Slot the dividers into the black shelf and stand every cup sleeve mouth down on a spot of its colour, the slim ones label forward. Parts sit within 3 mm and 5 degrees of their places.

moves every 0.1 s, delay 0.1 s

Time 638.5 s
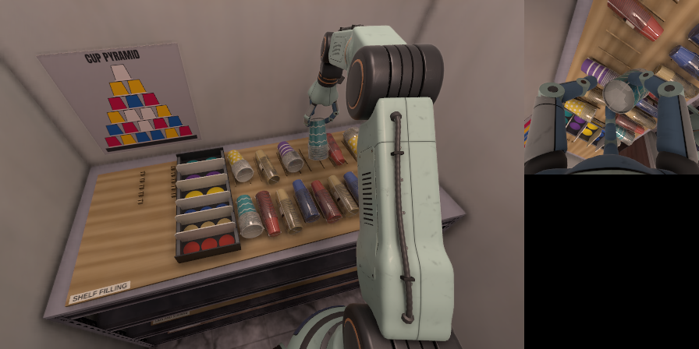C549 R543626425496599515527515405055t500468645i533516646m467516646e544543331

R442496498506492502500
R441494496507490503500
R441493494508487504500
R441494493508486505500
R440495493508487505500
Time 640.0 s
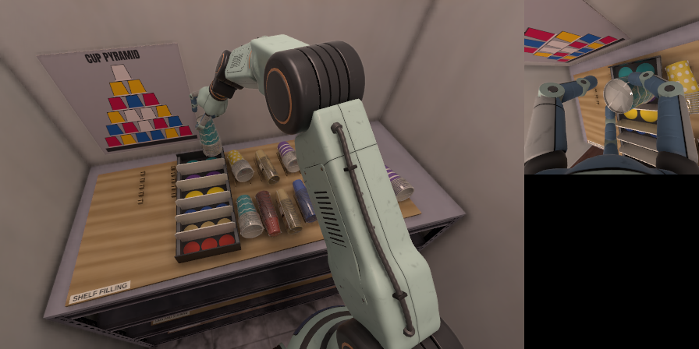C549 R446619417446578532566563458055t500468645i533516646m467516646e517541322

R451506504502494505500
R462508504501497503500
R478511502
R492512501
R499510501
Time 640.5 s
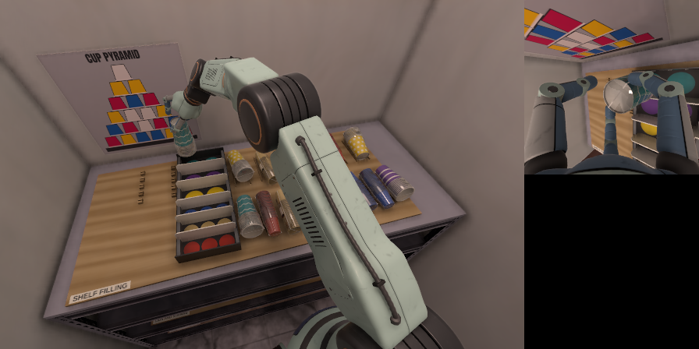C549 R426624418439574529565568466055t500468645i533516646m467516646e507553327

R500506500
R500503500
hold
hold
hold
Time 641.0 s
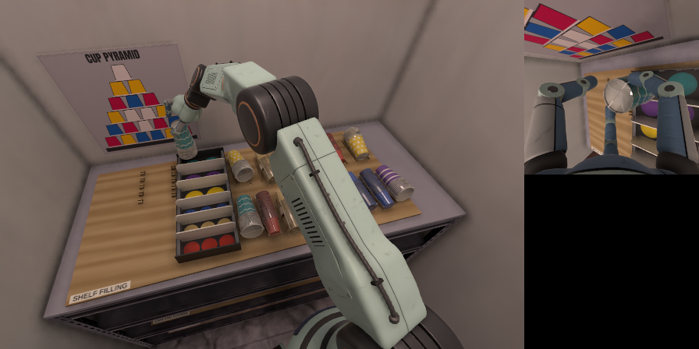C549 R426626419439573530565568466055t500468645i533516646m467516646e506555328

hold
hold
hold
hold
hold
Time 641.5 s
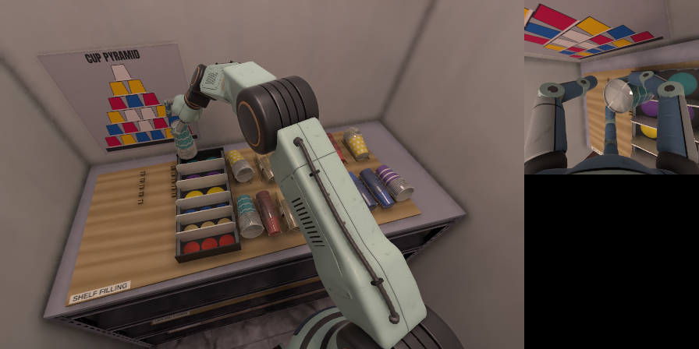C549 R426626419439573530565568466055t500468645i533516646m467516646e506555328

hold
hold
hold
hold
hold
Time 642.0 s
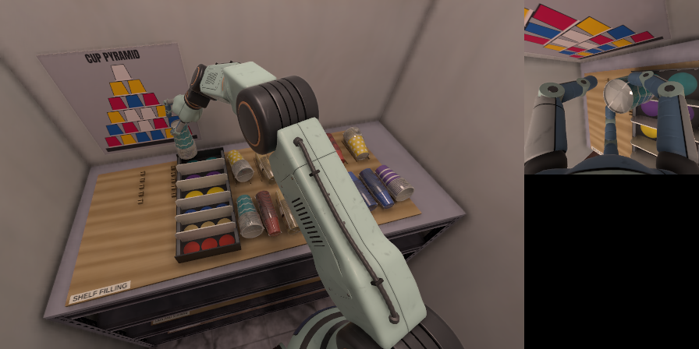C549 R426626419439573530565568466055t500468645i533516646m467516646e506555328

hold
hold
hold
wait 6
R500507500
R500515500
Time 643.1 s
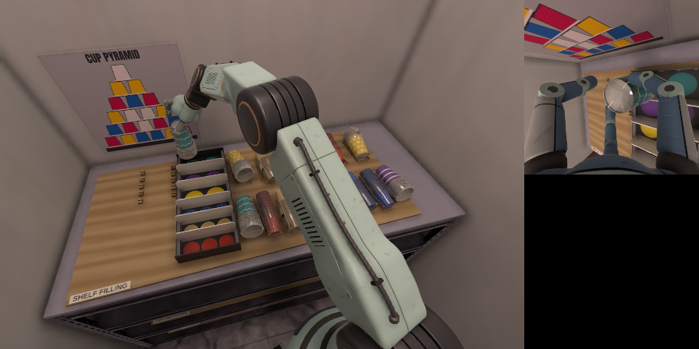C549 R426626419439573530565568466055t500468645i533516646m467516646e506555328

R500520500499500499500
R500522500
R500522501
R501522501
R501518501
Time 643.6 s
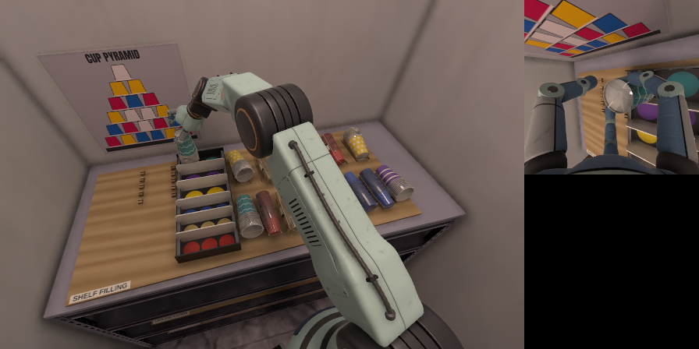C549 R426638419439574529565567465055t500468645i533516646m467516646e505561330

R500514501
R500509501
R500506500
R500504500
hold
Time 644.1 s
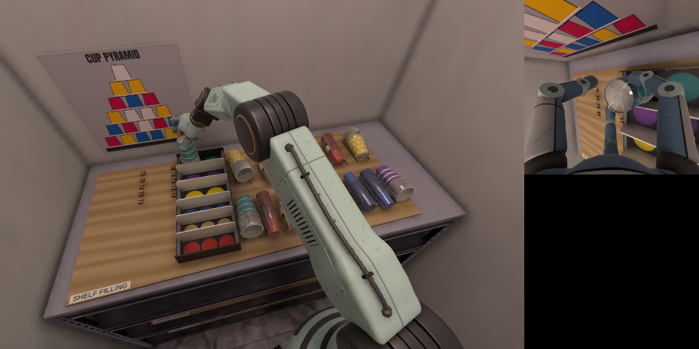C549 R426644419439574529565567465055t500468645i533516646m467516646e504563332

hold
hold
hold
hold
R500501500i493499499m507499499
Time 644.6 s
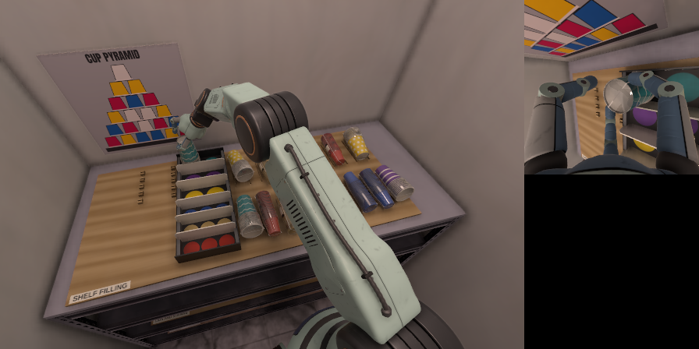C549 R426644419439574529565567465055t500468645i533516646m467516646e504563332

R500503500t500496500i497501499m503501499
Rt500491501i502504500m499504500
Rt500490501i504505500m496505500
Ri504506500
Rm497504500
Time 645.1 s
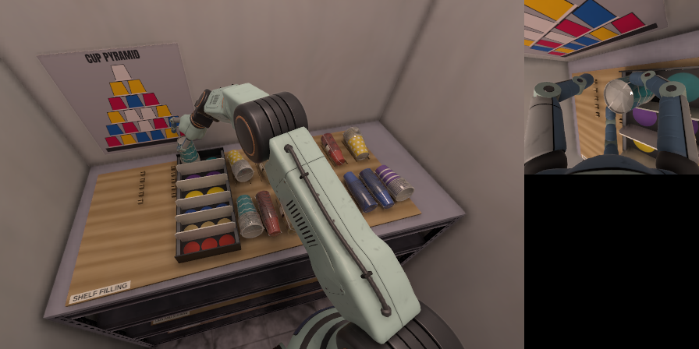C549 R426645419439574529565567465063t500460646i535518646m465519646e504564332

Ri501502500m499501500
hold
Ri500499500
hold
R501499500
R500495500
R501490500
R507484501
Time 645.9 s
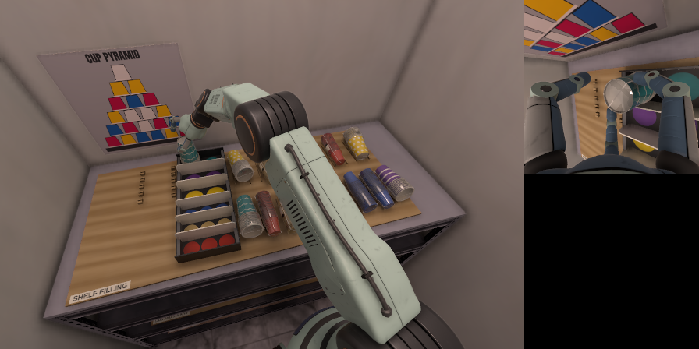C549 R426644419439574529565567465070t500457646i538521646m463522646e504563331

R516482503
R533486506499503499500
R549494508498507497500
R559499509498511496500
R561503510497515495500
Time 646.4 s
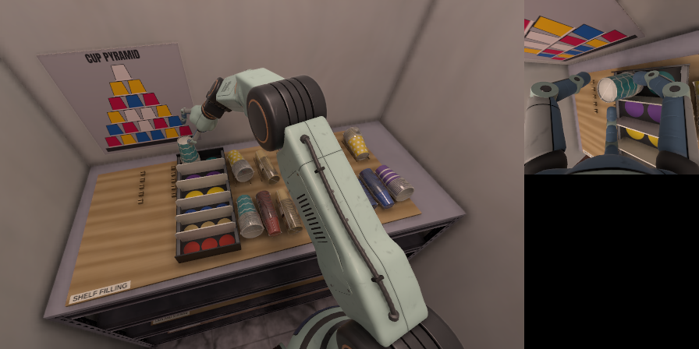C549 R443637422444576532564565459070t500457646i538521646m463522646e514552330

R562506510496517494500
R562507510495518493500
R563508511495519494500
R563510511494519494500
R563510512494519494500
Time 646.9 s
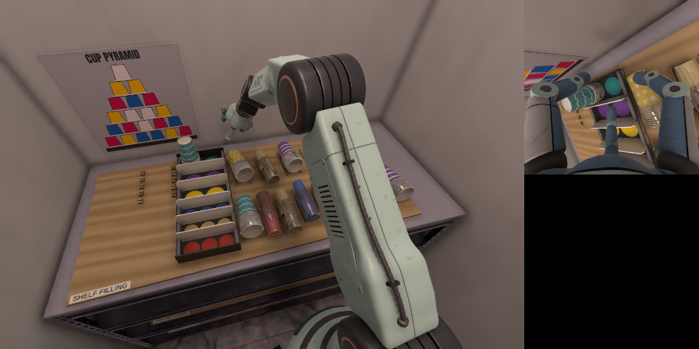C549 R475640428462583541555556438070t500457646i538521646m463522646e522546329

R563511512494519495500
R561513512494518496500
R561514513494517496500
R556516513495513497500
R549519513496509498500
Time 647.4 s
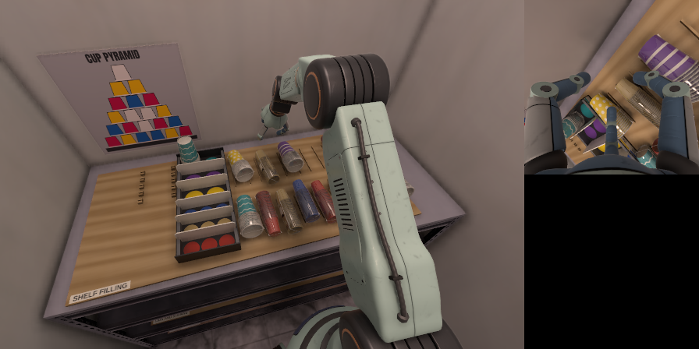C549 R512648435484590540531543415070t500457646i538521646m463522646e534550335

R532520511498505499500
R516520509500502499500
R504515506
R500509503
R499504501
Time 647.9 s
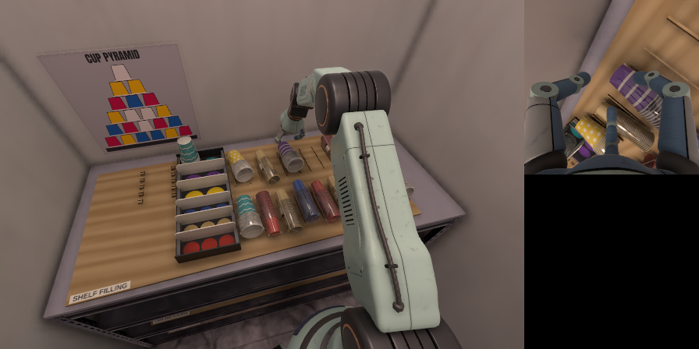C549 R525657440488592538527540412070t500457646i538521646m463522646e538557339

hold
hold
hold
hold
R500505502t500499500
R499511504
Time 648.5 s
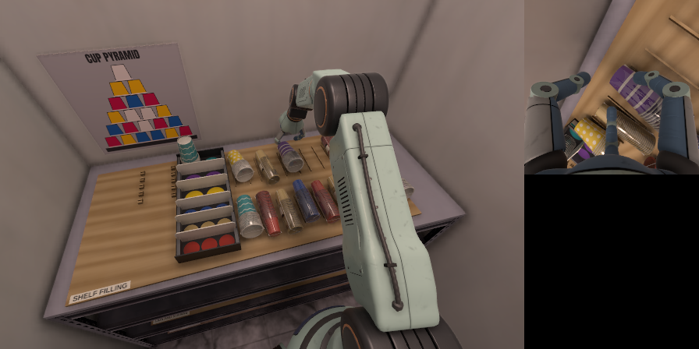C549 R525659440488592538527540412070t500457646i538521646m463522646e538559340

R497520507500499500500
R496527509
R497526509
R498520507
R499513505
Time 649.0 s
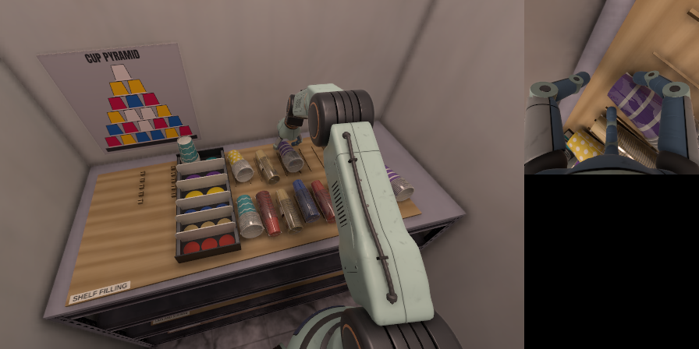C549 R523671444488592538527540412071t500457646i538521646m463522646e537570345

R499509503
R499505501
hold
hold
R501499500t500505500i495497500m505497500
R502500501500501500500t500511500i490494500m510494500
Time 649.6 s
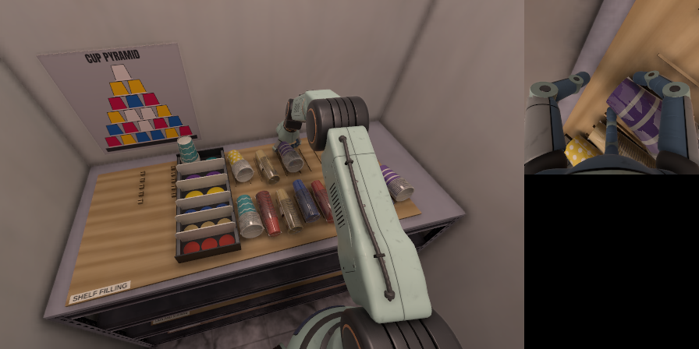C549 R523673445488592538527540413071t500457646i538521646m463522646e537572346

R501500501t500512500i490494500m510494500
Rt500511500i501501500m499501500
Rt500499500i496500499m504499499
Rt500499499i492498498m508497498
Ri491496498
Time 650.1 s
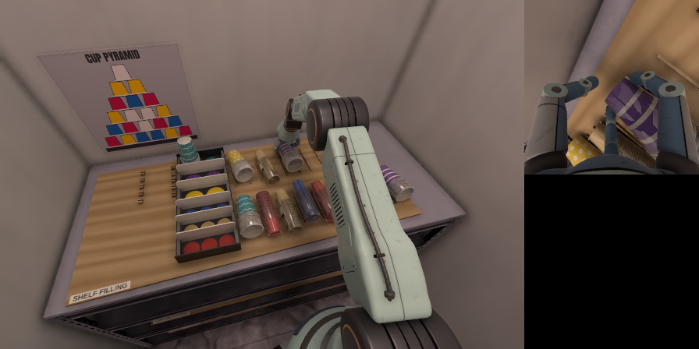C549 R523673445488592538527540412057t500468646i534518647m466518647e537572346

Rt500504499i488495498m511495498
R500501500m511496498
R500500500
R500495499
R501488497500500501500
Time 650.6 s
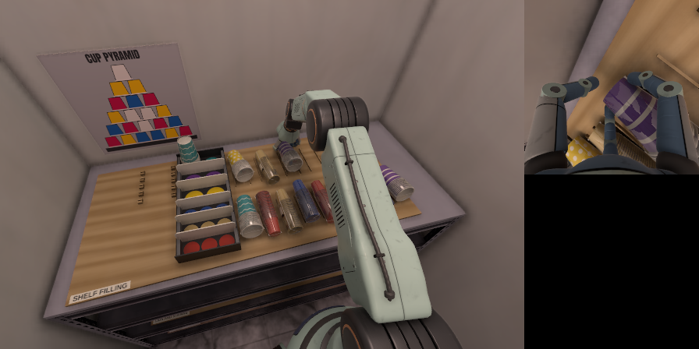C549 R523673445488592538527540412052t500471645i533515647m467515646e537572345

R504478493498499505500
R506470488494496509500
R508463479486490509500
R510461471480484505500
R511465462479480498500
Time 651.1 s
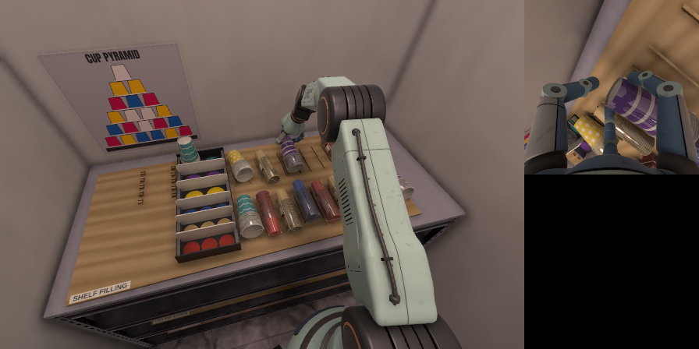C549 R525658437475594523532531410051t500471645i533515647m467515646e543564343

R510471457482478492500
R508474459490482490500
R507472465497486489500
R503463477498490484500
R499455488494493479500
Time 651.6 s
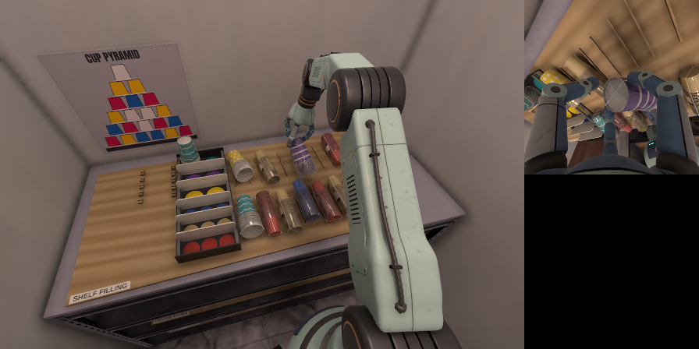C549 R530644418484599498560508420051t500471645i533515647m467515646e542552337

R498459487487496478500
R500468479481498479500
R502480464477500478500
R503491453475500478500
R504497450477500480500
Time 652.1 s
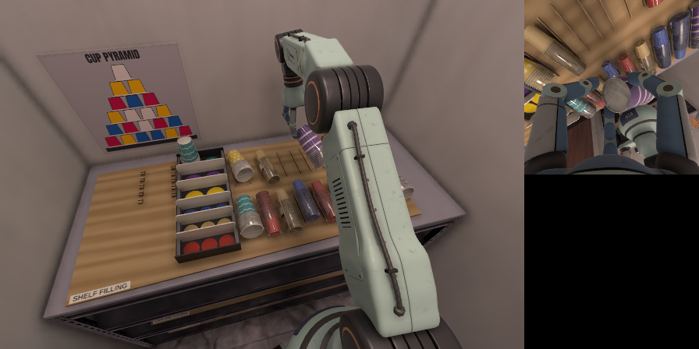C549 R532624402526591469560460431051t500471645i533515647m467514646e530555337

R504500454481500483500
R503499466488500489500
R502499477494500495500
R502499488
hold
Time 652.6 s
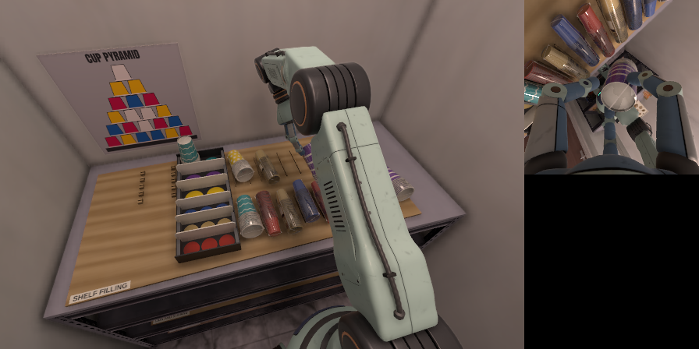C549 R534623383544575450549434444051t500471645i533515647m467514646e527551333

hold
hold
hold
hold
hold
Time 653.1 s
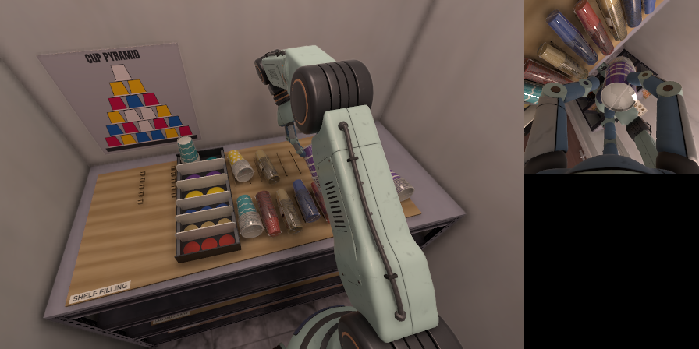C549 R534623383544575450549433444051t500471645i533515647m467514646e527551333

hold
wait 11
R493501502
R485501504
R472501508502499501500
R459500510504498503500
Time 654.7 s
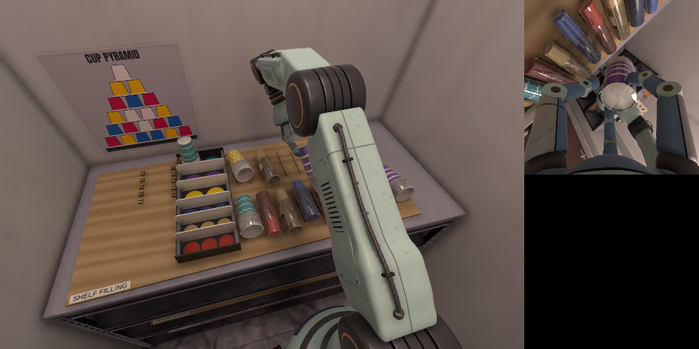C549 R527623385543576451550434443051t500471645i533515647m467514646e523554335

R449496510508497507500
R442492508511495511500
R441488505514493514500
R440487504516493516500
R441488503516493518500
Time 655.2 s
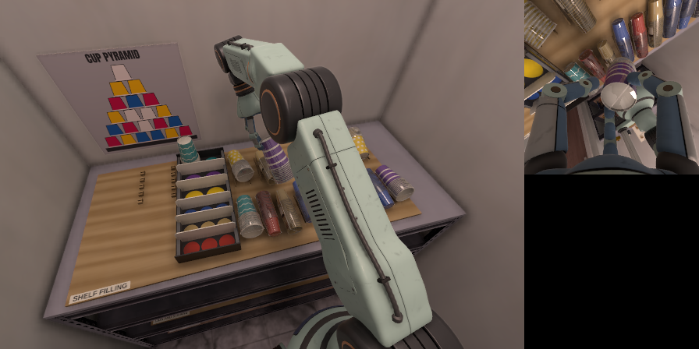C549 R496619389530592473567460438051t500471645i533515647m467514646e514550328

R440489503516492519500
R440491503517491521500
R441494503517491522500
R440497503517491525500
R440501505516490526500
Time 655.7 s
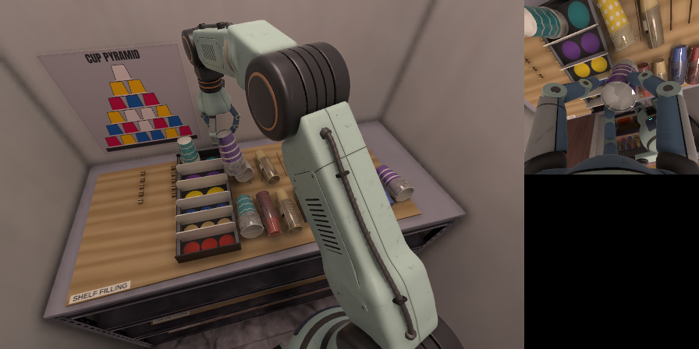C549 R465616392498600502583502444051t500471645i533515647m467514646e511540318

R441506509514491523500
R444511511511493519500
R451514512507496513500
R461514512504498507500
R478515508
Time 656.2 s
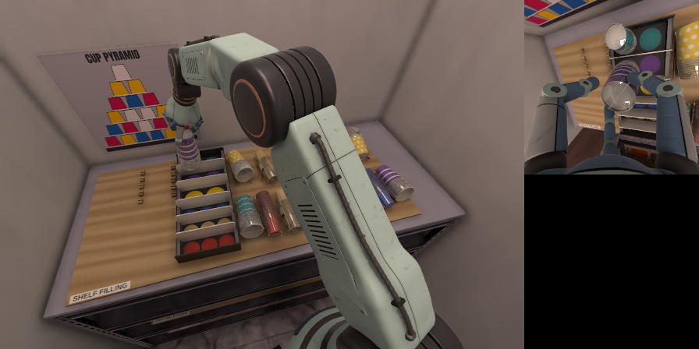C549 R433621398465592519582540459051t500471645i533515647m467514646e505543317

R491515504
R498511501
R500507500
hold
hold
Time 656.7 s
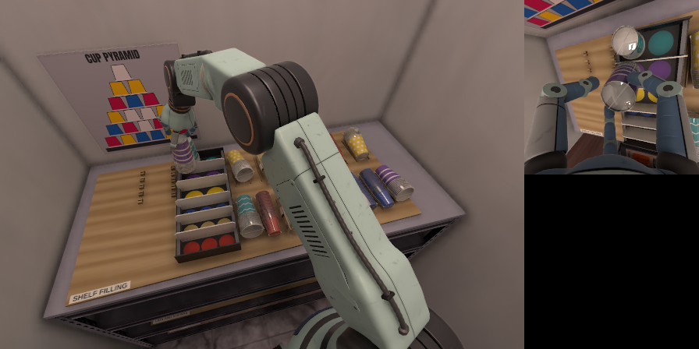C549 R430626399464591519581541459051t500471645i533515647m467514646e503546319

hold
hold
hold
hold
hold
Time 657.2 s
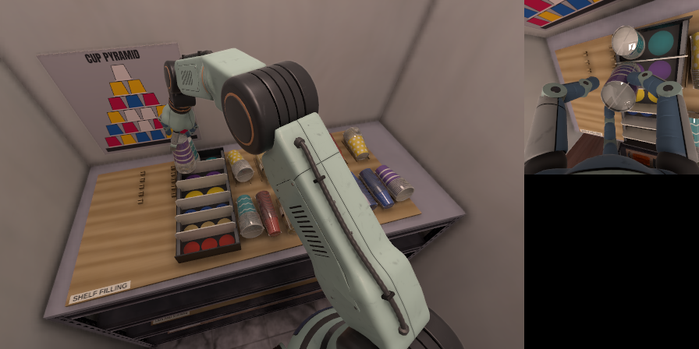C549 R430626399464591519581541459051t500471645i533515647m467514646e503546319

hold
hold
hold
hold
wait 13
R499500500498500497500
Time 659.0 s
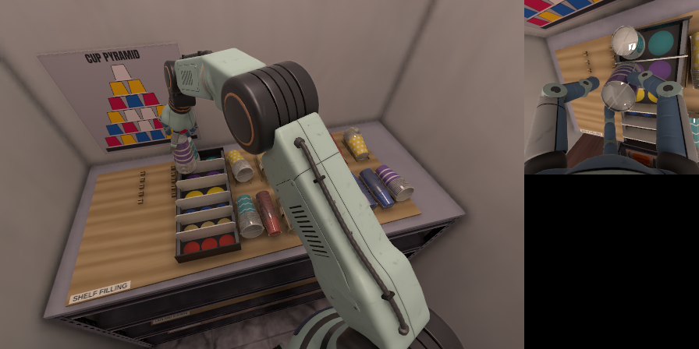C549 R430626399464591519581541459051t500471645i533515647m467514646e503546319

R499500500497500494500
R498500500497500493500
R499500500497500494500
R500500500498500496500
R500500500499500498500
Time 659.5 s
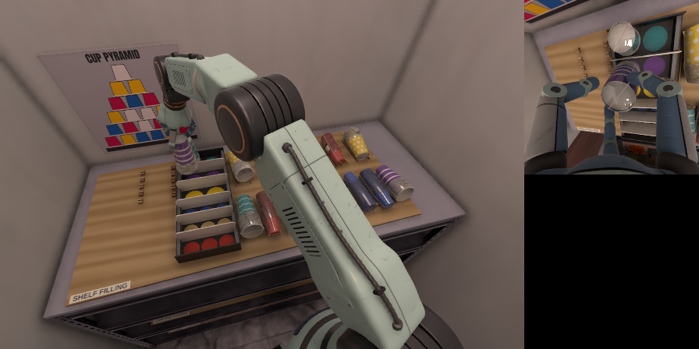C549 R430627398473595514585530457051t500471645i533515647m467514646e499552321

hold
R500500500
hold
hold
hold
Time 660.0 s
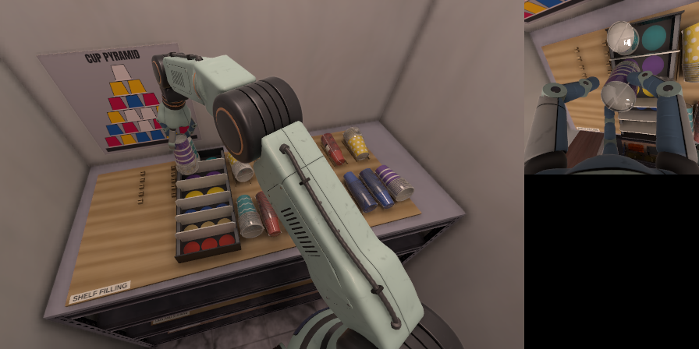C549 R430627398474595514585530457051t500471645i533515647m467514646e499552321

hold
hold
hold
hold
hold
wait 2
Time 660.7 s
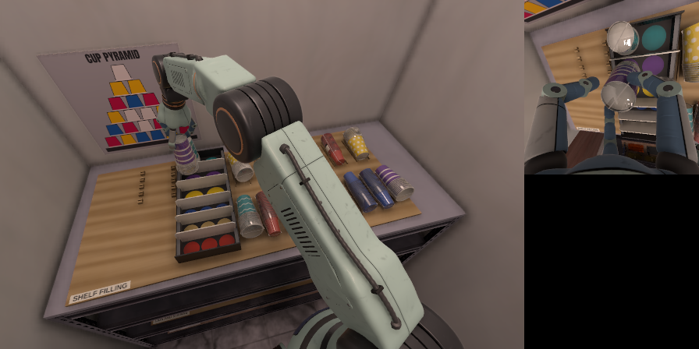C549 R430627398474595514585530457051t500471645i533515647m467514646e499552321

hold
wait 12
R500508500
R500517500
R500522500
R500523500
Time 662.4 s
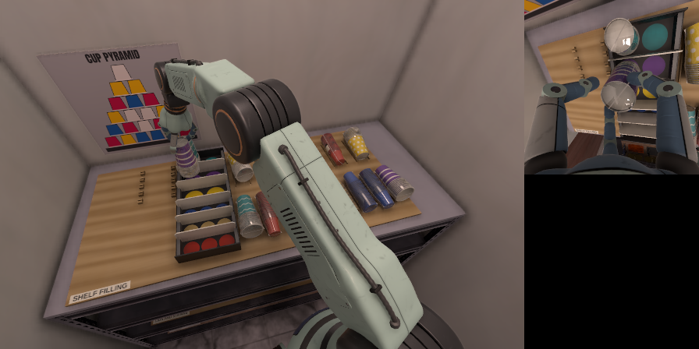C549 R430633398474596514585530457051t500471645i533515647m467514646e498554322

R501523500
R501521501
R500518501
R500514501
R500509500
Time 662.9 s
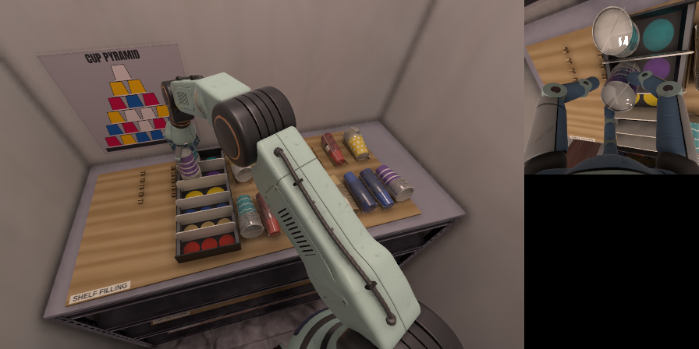C549 R430644399474596514585530457051t500471645i533515647m467514646e497558324

R500505500
R500503500
hold
hold
R500500500
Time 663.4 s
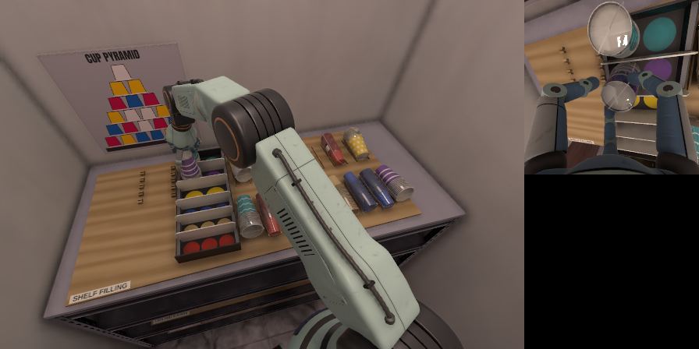C549 R430645399474595514585530457051t500471645i533515647m467514646e497558324

hold
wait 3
R500501500i490498498m510498498
R500503500t500497500i493500498m507500498
Rt500491501i499503499m501503499
R501501500t500487501i504506500m496506500
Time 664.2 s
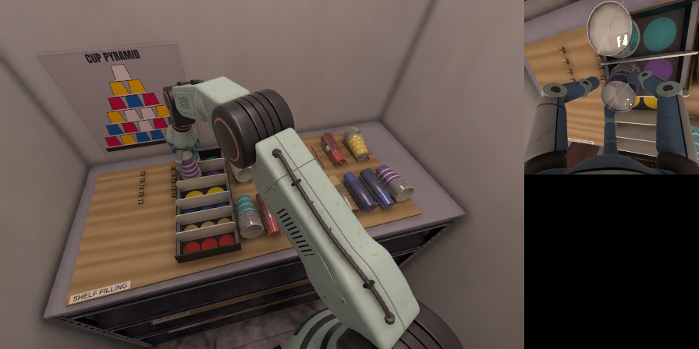C549 R430646399474595514585530457052t500470645i533515646m467514646e497559324

Rt500489501i504507500m496507500
Ri504506501m496507501
Ri502503500m498503500
Ri501501500
hold
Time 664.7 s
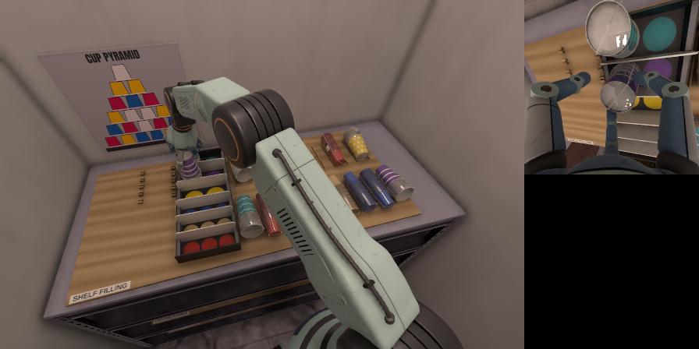C549 R430646399474595514585530457071t500457646i538522647m462522646e497559324

Rm500499500
R500499499
R500495500
R501490500
R508485500
R517481501
R533483501500501500500
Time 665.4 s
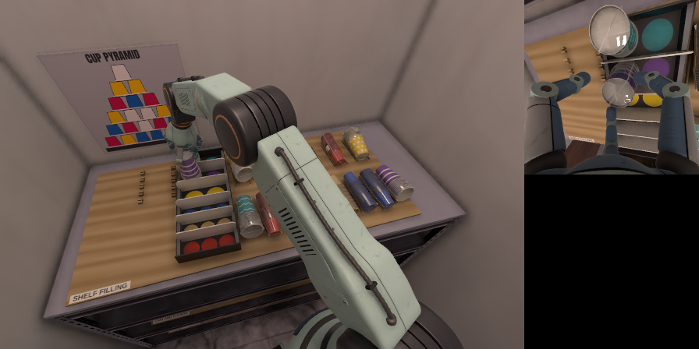C549 R432642399474595514585530457070t500457646i538522647m462521646e498556323

R549490501499502500500
R560495501498504501500
R563499501498505502500
R564501501497507502500
R564502501497509502500
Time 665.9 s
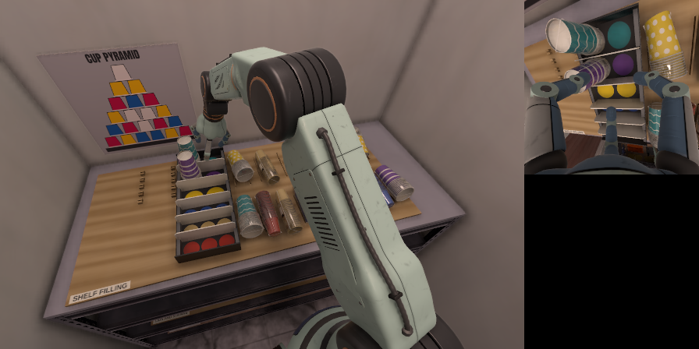C549 R458637399472595514582531452070t500457646i538522647m462521646e513541321

R563504502497510502500
R564505501496510503500
R563505501496510503500
R565504502497511503500
R564505501497510503500
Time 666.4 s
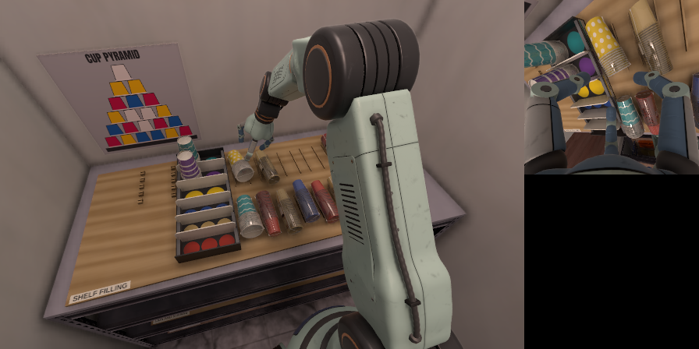C549 R494639400469594514569532435070t500457646i538522647m462521646e530533320

R565505501497510504500
R565505502498511504500
R565505501498511504500
R564505501498510503500
R563505501498510503500
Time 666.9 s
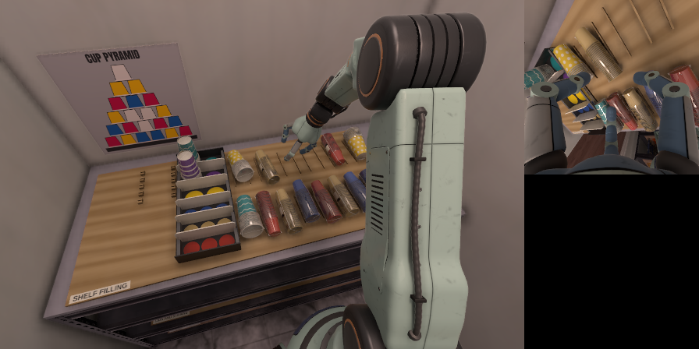C549 R529642401464592516552534422070t500457646i538522647m462521646e546532321

R562505501498511504500
R564505501499511504500
R565505501499511504500
R564506501499510504500
R563506502499510504500
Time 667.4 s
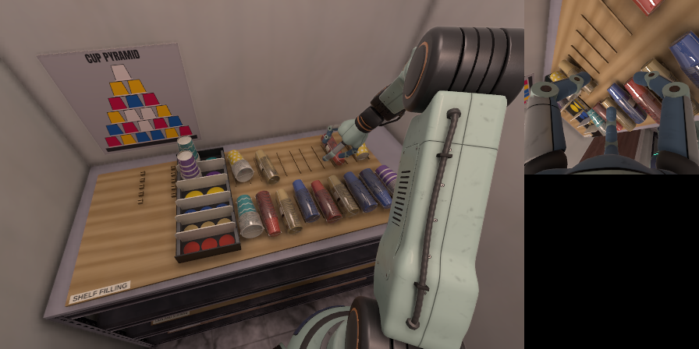C549 R565644402461589521532535412070t500457646i538522647m462521646e564537323

R564506502500511504500
R563506502500510504500
R565506501500509504500
R564508502500508503500
R561510503500506502500
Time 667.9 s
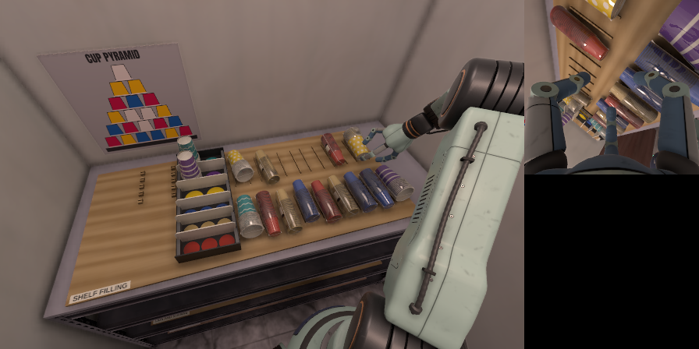C549 R604648403457586528510536407070t500457646i538522647m462521646e588551325

R555513504500504501500
R546515504
R528517505501501500500
R510517505
R501513504
